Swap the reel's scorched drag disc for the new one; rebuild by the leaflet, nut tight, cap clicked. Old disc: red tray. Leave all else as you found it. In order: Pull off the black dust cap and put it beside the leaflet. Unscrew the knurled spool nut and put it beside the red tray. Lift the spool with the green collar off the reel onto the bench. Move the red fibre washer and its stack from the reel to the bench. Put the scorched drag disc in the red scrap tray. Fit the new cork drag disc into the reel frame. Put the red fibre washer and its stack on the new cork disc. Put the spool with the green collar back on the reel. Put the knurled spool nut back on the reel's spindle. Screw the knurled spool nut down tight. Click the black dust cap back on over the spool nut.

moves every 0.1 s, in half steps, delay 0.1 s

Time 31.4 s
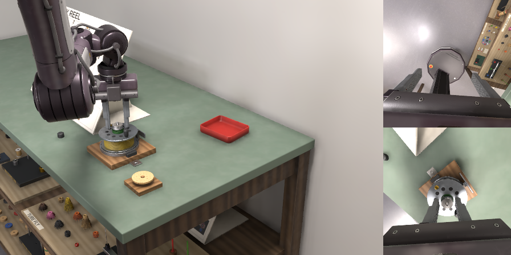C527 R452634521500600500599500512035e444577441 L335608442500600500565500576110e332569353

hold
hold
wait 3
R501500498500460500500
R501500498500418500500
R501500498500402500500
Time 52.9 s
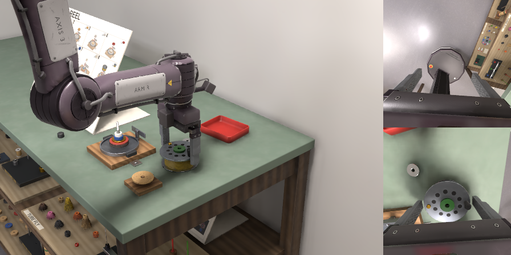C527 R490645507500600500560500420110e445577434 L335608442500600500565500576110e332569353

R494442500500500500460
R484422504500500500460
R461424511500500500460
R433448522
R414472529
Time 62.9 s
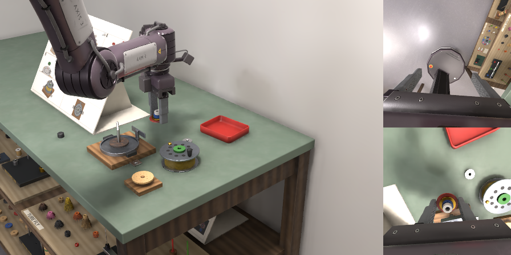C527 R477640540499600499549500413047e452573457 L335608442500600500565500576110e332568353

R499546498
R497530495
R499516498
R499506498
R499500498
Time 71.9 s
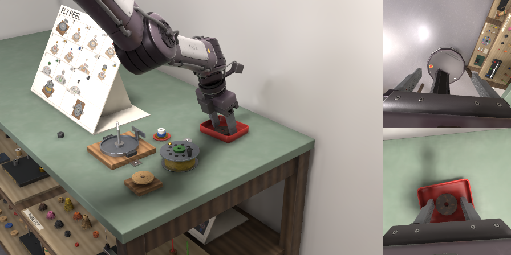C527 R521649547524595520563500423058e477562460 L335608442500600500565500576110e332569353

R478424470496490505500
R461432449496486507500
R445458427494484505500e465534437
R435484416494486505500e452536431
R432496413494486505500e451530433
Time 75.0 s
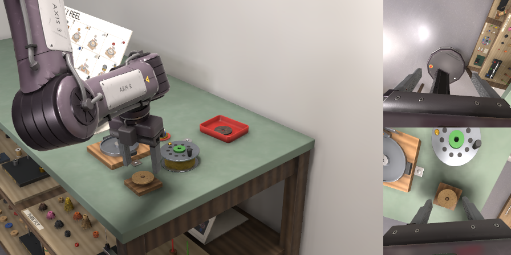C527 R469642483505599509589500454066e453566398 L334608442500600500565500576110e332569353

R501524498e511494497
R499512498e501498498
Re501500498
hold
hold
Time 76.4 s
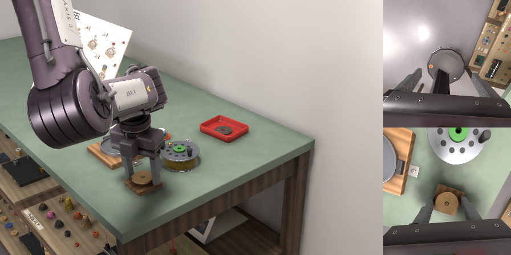C527 R470648483505599509589500454054e457565397 L335608442500600500565500576110e332569353

hold
hold
hold
Re516496501
R500498500e545486503
Re565480507
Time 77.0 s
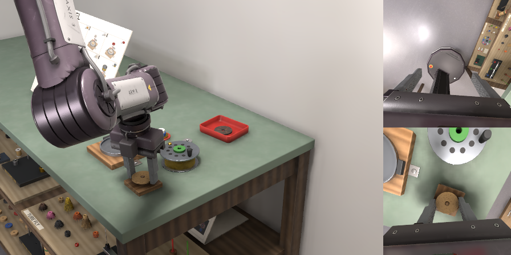C527 R469648483505599509589499454049e462563398 L334608442500600500565500576110e332569353

Re570476511
Re571472515
Re571468521
Re570466525
Re569464529
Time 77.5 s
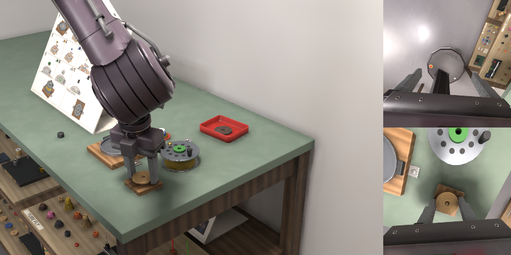C527 R470648483505599509589500454049e478557401 L335608442500600500565500576110e332569353

Re567462535
Re563458540
Re560456545
Re556454550
Re550454555
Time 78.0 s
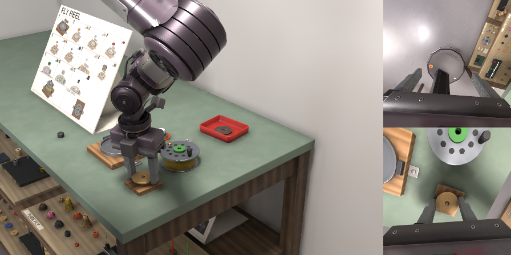C527 R470648483505599509589500454049e496546412 L335608442500600500565500576110e332569353

Re545454559
Re540454562
Re532454566
R498498499502500501500e525454568
Re520454571
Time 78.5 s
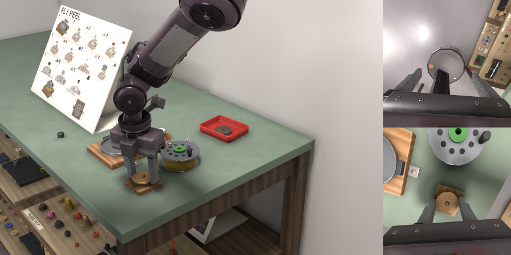C527 R469648483505599509589500454049e509530433 L335608442500600500565500576110e332569353

Re514456573
Re505460573
Re500464569
Re496470563
Re493472557
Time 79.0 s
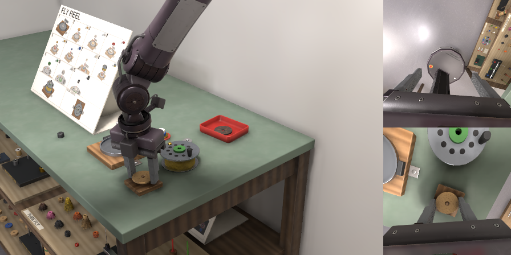C527 R469648483505599509589500454049e510521449 L335608442500600500565500576110e332569353

Re490480547
Re492486533
Re491490529
Re493490525
R501494498
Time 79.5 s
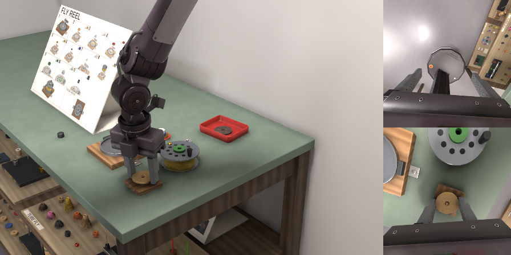C527 R469648483505599509589500454049e508515462 L335608442500600500565500576110e332569353

R501484498
R499466498
R498440499500502500500
R494424507500504500500e479414548 Le498500501
R486426527500506500500
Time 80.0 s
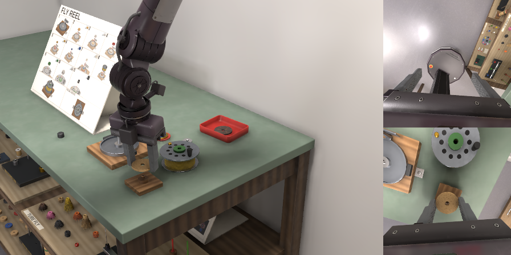C527 R470638483505599509589500454049e506505469 L335608442500600500565500576110e332569353

R476438551500510500500
R468464566498512499500
R464484579501510498500
R463496583501510498500
R462498585500510500500
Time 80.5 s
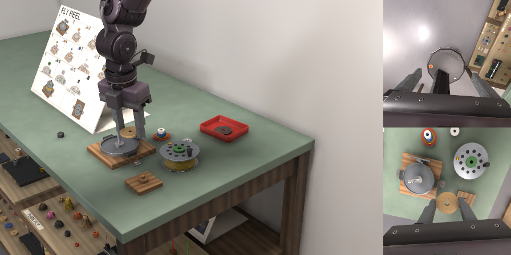C527 R460627503506599509583500445049e506509468 L335608442500600500565500576110e331569353

R463498583500510500500
R463502575501508498500
R469508553501506498500
R483510530500504500500
R493506510
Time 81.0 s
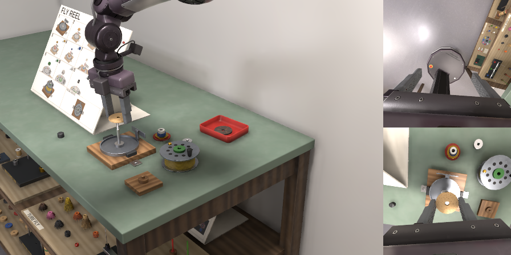C527 R452629521506600508579500439049e499534468 L334608442500600500565500576110e331569353

hold
R501498496
hold
R499500498
R499508498
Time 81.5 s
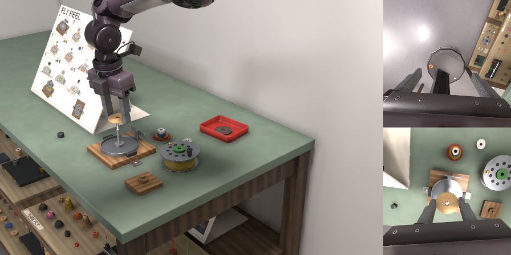C527 R452629521506600508579500439049e498534468 L335608442500600500565500576110e331568353

R499514498
R499514498
R499514498
R501518498
R500516500
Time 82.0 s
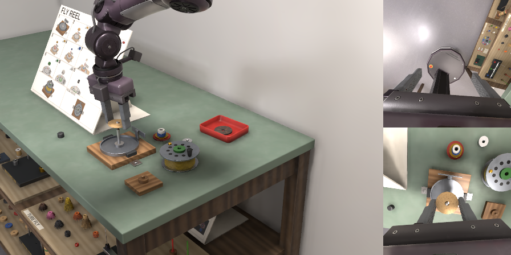C527 R452633521506600508579500439049e497536467 L335608442500600500565500576110e331569353

R501514498
R501518498
R501524498
R501534498
R501544496
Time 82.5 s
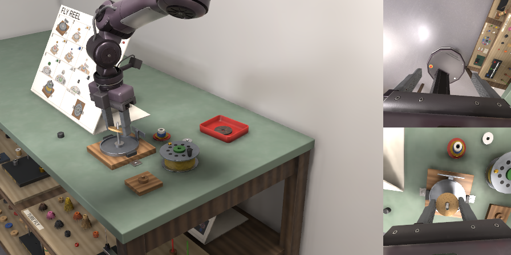C527 R452638521506599508579500439048e496539467 L335608442500600500565500576110e331568353

R501544496
R501532496
R501518496
hold
hold
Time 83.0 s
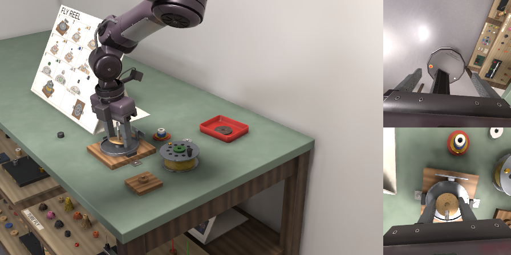C527 R452646521506600508579500439048e494543466 L335608442500600500565500576110e331569353

hold
R501500496501500498519
hold
hold
hold
hold
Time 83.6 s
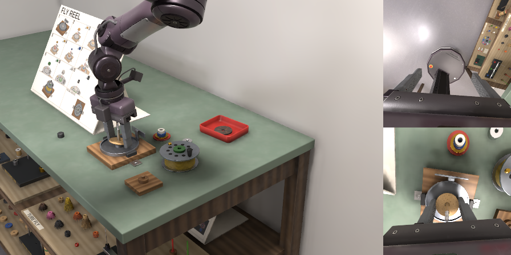C527 R452646521507599508579500439048e494543466 L335608442500600500565500576110e331569353

hold
hold
R496482499
R498460499500500500496
R499432498
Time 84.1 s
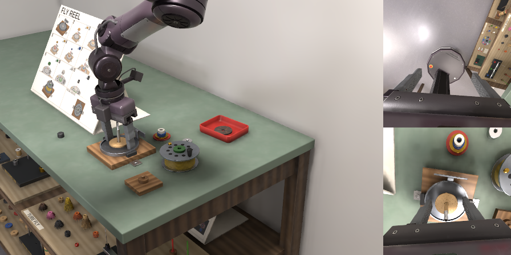C527 R452643521507599508579500439067e495541467 L335608442500600500565500576110e331569353

R501408498500502500500
R526422516499506502500
R559458541494508505500
R578490555494512507500
R582508560494512505500
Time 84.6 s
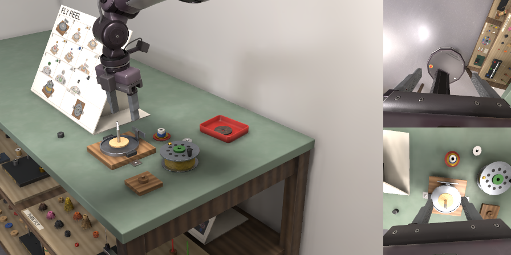C527 R460627527505600506576500435063e499531469 L335608442500600500565500576110e331569353

R576530554494512505500
R566550545494514505500
R544558528494512505500
R519552512497508503500
R506534502
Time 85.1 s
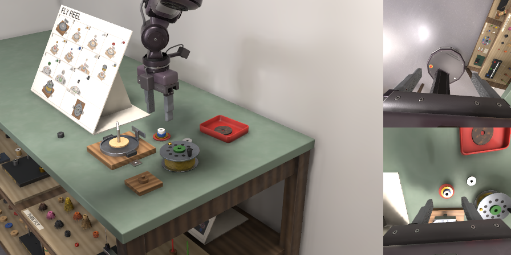C527 R478639540500600499568500426063e491539475 L335608442500600500565500576110e331568353

hold
hold
hold
R497516497
R492536498500502500500
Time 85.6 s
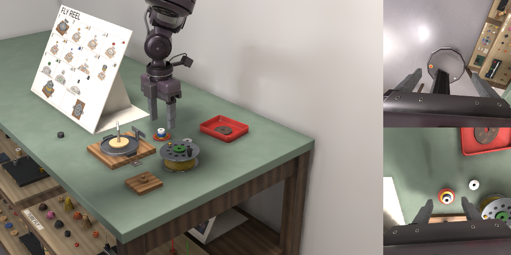C527 R478642540500600500567500426063e489541475 L335608442500600500565500576110e331568353

R492540498
R496532499
R499520496
R499510496
hold
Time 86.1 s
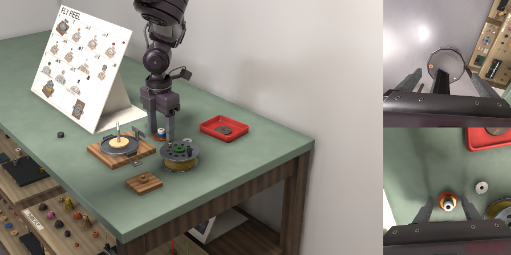C527 R477651540500600499566500425063e485545476 L335608442500600500565500576110e331568353

hold
R501498498500500500468
hold
hold
hold
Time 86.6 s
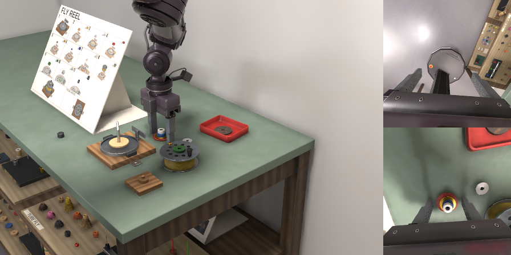C527 R477652540500600499567500425063e485545477 L335608442500600500565500576110e331568353

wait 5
R499496498
hold
R499496498
hold
hold
R499490498
R499482498
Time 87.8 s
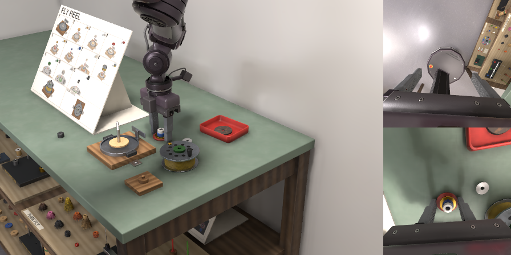C527 R477652540500600499567500425046e485545476 L335608442500600500565500576110e331568353

R499470496
R499460496
R499454498
R499452498
R499460498
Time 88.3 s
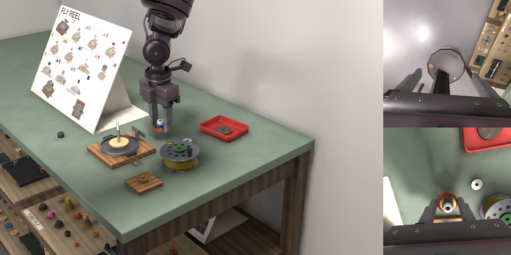C527 R477643540500600500567500425046e489541475 L335608442500600500565500576110e331568353

R499474498
R499488496
R501494498
hold
hold
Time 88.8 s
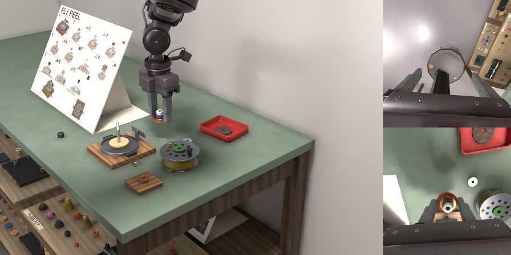C527 R477638540500600499567500425046e492538475 L335608442500600500565500576110e331568353

hold
R497488495
R497474495
R490458491
R478448483e519484487
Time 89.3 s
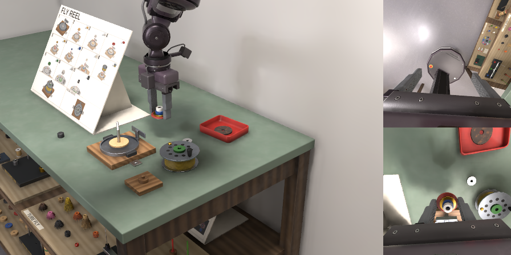C527 R476633540500600499567500425046e494535474 L335608442500600500565500576110e331568353

R458454466
R439466452
R429482445
R429492445502500501500
R435500451e503498497
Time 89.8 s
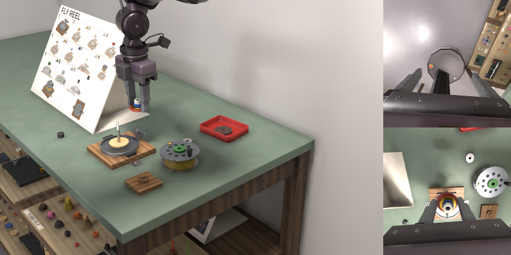C527 R462625529500600500567500425046e498533470 L335608442500600500565500576110e331569353

R448502459e499498504
R464506473e495506503
R480508484e494510500
R490506491
hold
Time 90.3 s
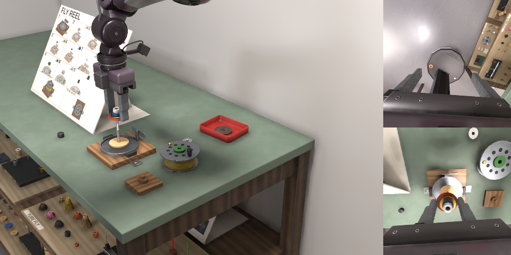C527 R451627521500600500566500425046e498533469 L335608442500600500565500576110e331569353

hold
hold
R501504498
R501510498
R501514498
R501514498
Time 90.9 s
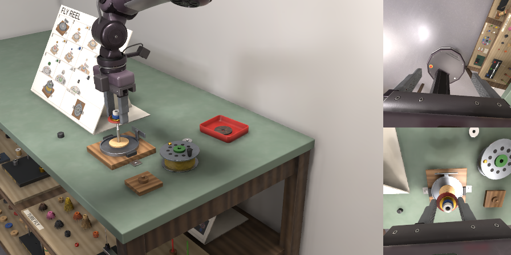C527 R452629521500600500567500425046e497535469 L335608442500600500565500576110e331568353

R499514498
R501514498
R499512498
R499512496
R499516496
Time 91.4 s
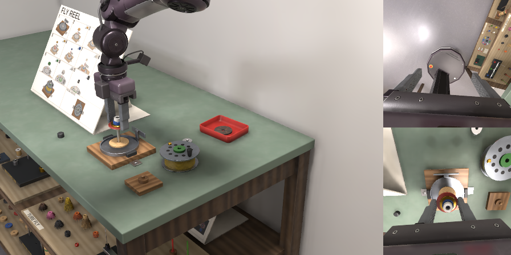C527 R451633521500600500567500425046e496537469 L335608442500600500565500576110e331568353

R499520496
R501528498
R501538498
R501532498
R501518498
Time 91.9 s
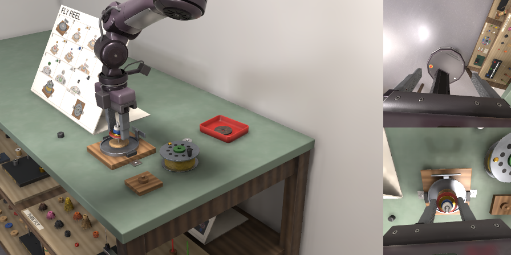C527 R451641521500600500567500425046e494540468 L335608442500600500565500576110e331568353

R501508498
R501504498
hold
hold
hold
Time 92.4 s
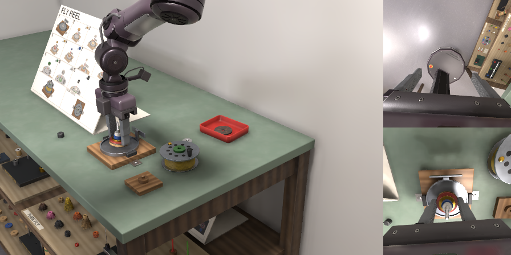C527 R451643521500600500567500425046e493542468 L335608442500600500565500576110e331568353

hold
hold
R501502498500500500516
hold
hold
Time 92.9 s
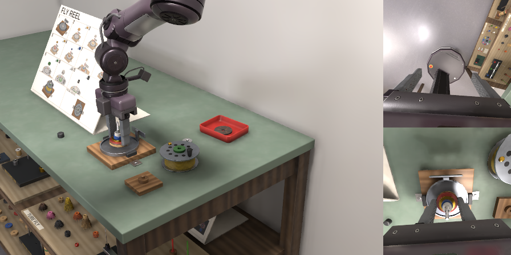C527 R451644521500600500567500425046e493542468 L335608442500600500565500576110e331569353

hold
hold
hold
R499488496
R499470496
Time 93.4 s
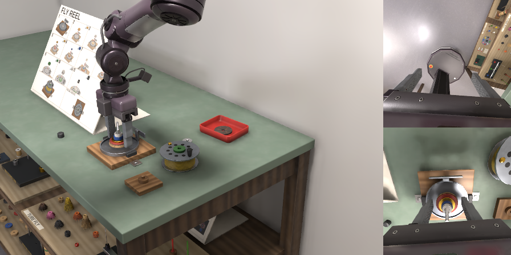C527 R452644521500600500566500425062e494541468 L335608442500600500565500576110e331568353

R499446498
R498424499
R517428491500500500540
R550450480500500500540
R574474470498500499540
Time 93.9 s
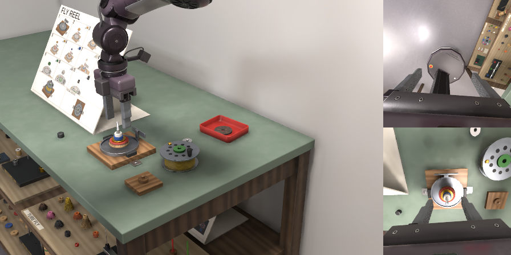C527 R453629520500600500567500425062e499533469 L335608442500600500565500576110e331568353

R583490466500500500540
R586498465500500500528
R583498466
R581504468
R579516467
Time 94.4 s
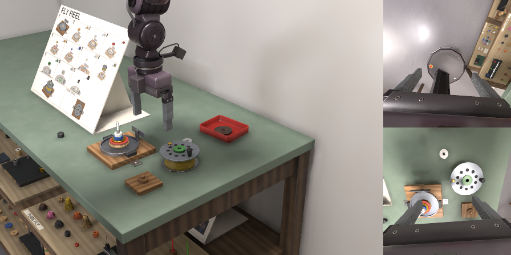C527 R476627512500600500566500425110e505502471 L335607442500600500565500576110e331568353

R566526474
R539532482
R516526490
R504510495
hold
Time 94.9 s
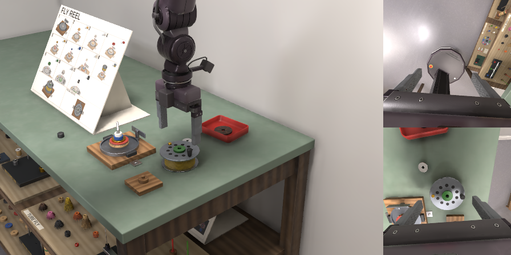C527 R490634507500600500567500425110e504499472 L335607442500600500565500576110e331568353

hold
hold
R498520499
R496542499
R497546495
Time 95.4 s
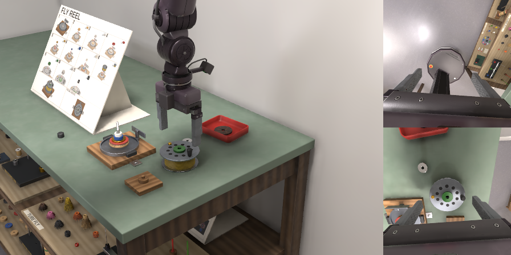C527 R490636507500600500567500425110e505502471 L335608442500600500565500576110e331568353

R499538498
R499526498
R497512497
R497504497
hold
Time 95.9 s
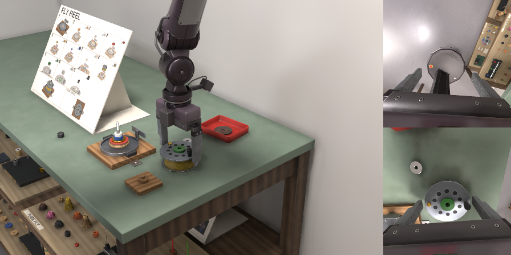C527 R489645507500600500567500425110e507516465 L335608442500600500565500576110e332569353

hold
R501498498500500500471
hold
hold
hold
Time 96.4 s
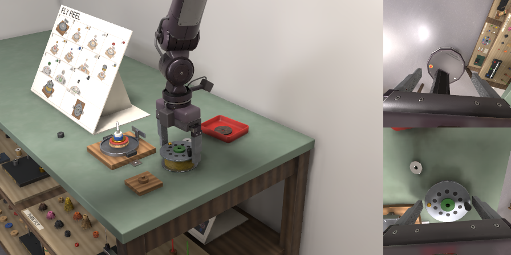C527 R490645507500600500567500425110e507516465 L335608442500600500565500576110e331569353

hold
hold
hold
hold
R499486498
R501468498
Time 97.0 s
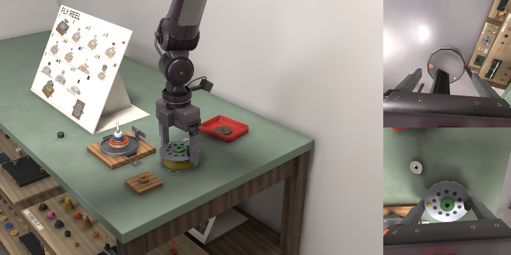C527 R490645507500600500567500425097e507516465 L335608442500600500565500576110e331569353

R500444500
R496422499
R480410502
R462410509
R437432521
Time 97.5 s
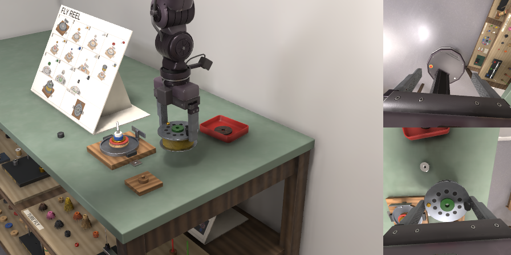C527 R487627508500600500567500425097e500488476 L335608442500600500565500576110e332568353

R421460526
R428484524e519550487
R444496521e532584470
R451498517e532624449
R452496515e518648447
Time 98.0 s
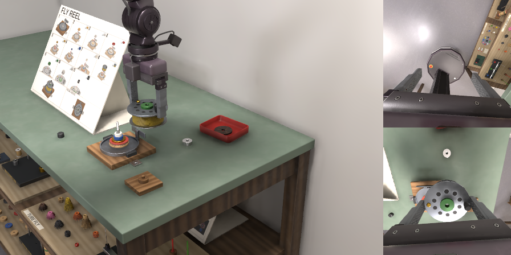C527 R470619514500600499567500425097e503497473 L335608442500600500565500576110e331569353

R439498517e490642470
R432500519e468612501
R435504520e466566521
R456510514e477530522
R479508506502500501500e488512513
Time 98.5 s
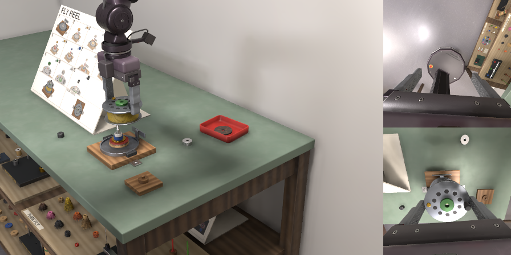C527 R454620520500600499567499425097e501529469 L335608442500600500565500576110e332569353

hold
hold
hold
R499510498
R499524498
